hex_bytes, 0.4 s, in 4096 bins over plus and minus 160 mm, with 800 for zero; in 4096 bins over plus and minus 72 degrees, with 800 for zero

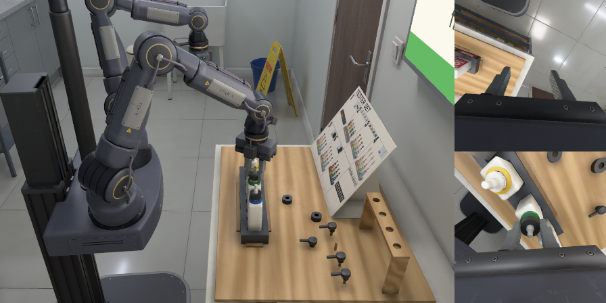R 80 738 1043, -1 100 -1, 86 0 -51, 31. L -101 613 1444, 0 100 0, -31 0 95, 67. Base. Camera 907, 0 53 85, 100 0 0

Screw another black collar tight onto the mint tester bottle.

7F67F98008008008009D4800800800800800800631800800800
